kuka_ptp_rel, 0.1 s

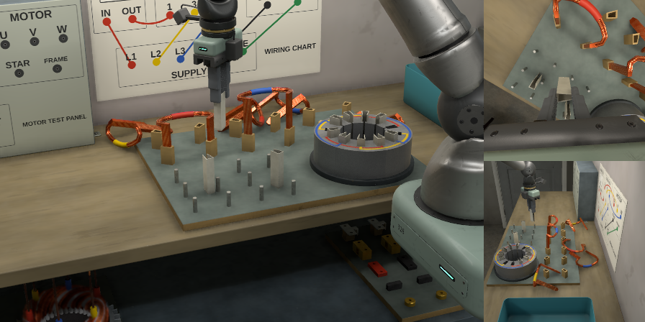R joints 37 31 -28 99 18 55 -25, 316 -446 989, 0 0 -100, -73 -68 0, 22. Torso joints 532. Base. Camera 739 982 1532, -28 -86 -42, -95 32 -2

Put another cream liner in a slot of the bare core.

PTP_REL {A1 0.15, A2 -0.81, A3 -1.13, A4 1.68, A5 0.44, A6 -0.66, A7 2.40}
GRIP(20.0)
